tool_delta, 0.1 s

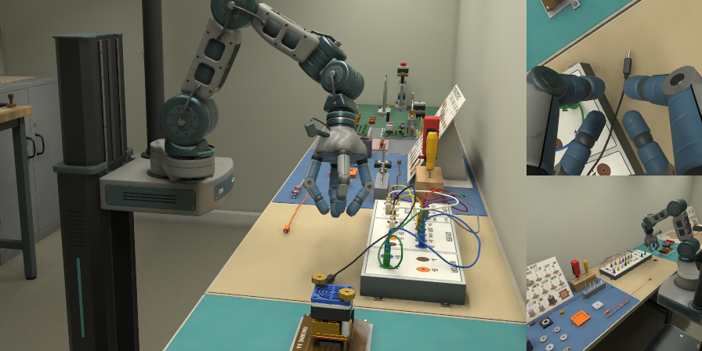R 149 381 1259, -5 89 -45, -4 45 89, 32, tips 0 -25 157, 25 0 157, 0 25 157, -26 0 157. Base. Camera 525, 0 24 97, 100 -1 0

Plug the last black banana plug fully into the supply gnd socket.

R519485536508502484501t500500500i500500500m500500500r500500500 B500500500
